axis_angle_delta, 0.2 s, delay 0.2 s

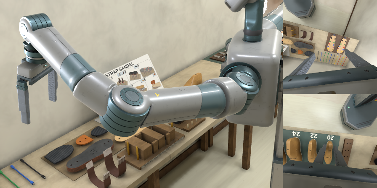R 208 -601 52, 2 5 -100, 41 91 5, 33. L 623 499 490, 20 0 -98, 0 100 0, 128. Base. Camera -42 1262 1001, 35 -82 -46, -93 -35 -8

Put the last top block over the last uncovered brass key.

right position: 0.2 -2.7 6.7; rotation: -0.97 0.17 -0.14 0.6; gripper: 4.3
left position: 0.0 0.0 0.0; rotation: -0.98 -0.18 0.00 0.1
base: 0.0 0.0 0.0
